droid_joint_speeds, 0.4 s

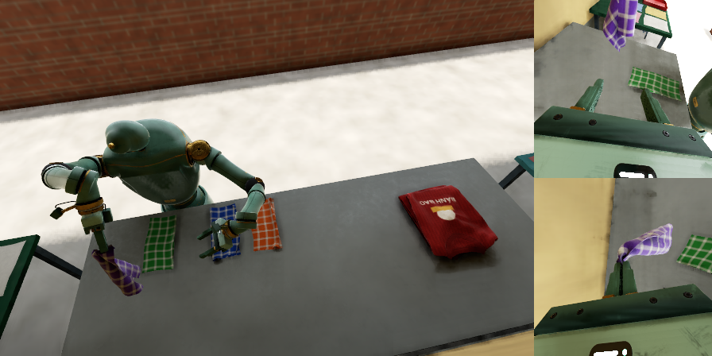R joints 149 0 -96 50 -116 110 80, 635 -10 1226, 58 -1 -82, -74 -41 -52, 2. L joints 80 51 -33 84 152 -104 -18, 589 242 1033, 12 -87 -48, -99 -13 -1, 67. Torso joints 185. Base. Camera 1036 463 1955, -62 6 -78, 15 99 -4

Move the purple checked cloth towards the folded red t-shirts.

[0.03, -0.02, -0.06, -0.03, 0.07, -0.02, -0.69, 1.00, -0.10, 0.01, 0.05, 0.28, -0.25, 0.34, 0.12, 0.39, 0.000, 0.000, 0.000, 0.000]
